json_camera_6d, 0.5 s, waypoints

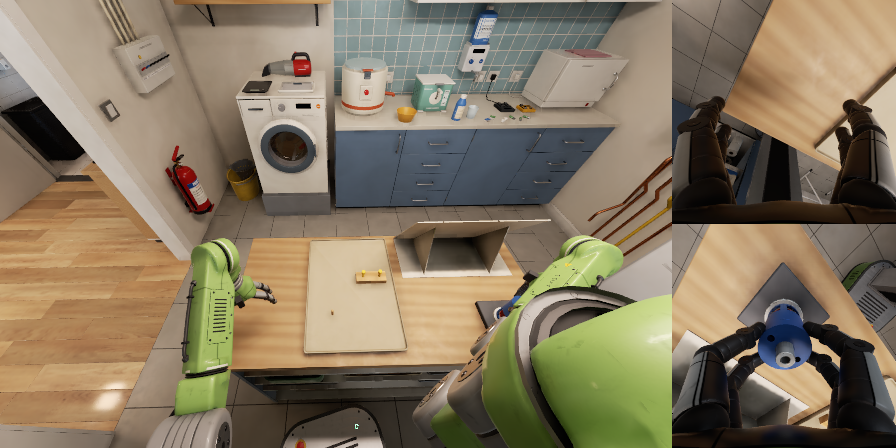R 550 243 703, -1 68 73, -68 53 -51, 39, tips 19 -27 146, 18 28 145, -18 29 146, -18 -27 145. L -257 246 690, 0 68 73, 83 -40 38, 126, tips 18 74 147, 18 -74 147, -18 -74 147, -18 74 147. Base. Camera 1652, 0 -68 -73
{"right": {"position": [0.550, 0.243, 0.703], "rotation": [0.734, 0.503, -0.456, -0.679, 0.529, -0.509], "gripper": 0.039, "thumb": [0.019, -0.027, 0.146], "index": [0.018, 0.028, 0.145], "middle": [-0.018, 0.029, 0.146], "ring": [-0.018, -0.027, 0.145]}, "left": {"position": [-0.257, 0.246, 0.690], "rotation": [-0.551, -0.614, 0.566, 0.835, -0.402, 0.377], "gripper": 0.126, "thumb": [0.018, 0.074, 0.147], "index": [0.018, -0.074, 0.147], "middle": [-0.018, -0.074, 0.147], "ring": [-0.018, 0.074, 0.147]}, "base": [0.000, 0.000, 0.000]}

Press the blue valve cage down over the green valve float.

{"right": {"position": [0.549, 0.239, 0.699], "rotation": [0.739, 0.489, -0.463, -0.673, 0.534, -0.511], "gripper": 0.026, "thumb": [0.019, -0.023, 0.145], "index": [0.018, 0.022, 0.144], "middle": [-0.018, 0.022, 0.144], "ring": [-0.018, -0.021, 0.145]}, "left": {"position": [-0.258, 0.246, 0.689], "rotation": [-0.549, -0.615, 0.566, 0.836, -0.402, 0.375], "gripper": 0.126, "thumb": [0.018, 0.074, 0.147], "index": [0.018, -0.074, 0.147], "middle": [-0.018, -0.074, 0.147], "ring": [-0.018, 0.074, 0.147]}, "base": [0.000, 0.000, 0.000]}
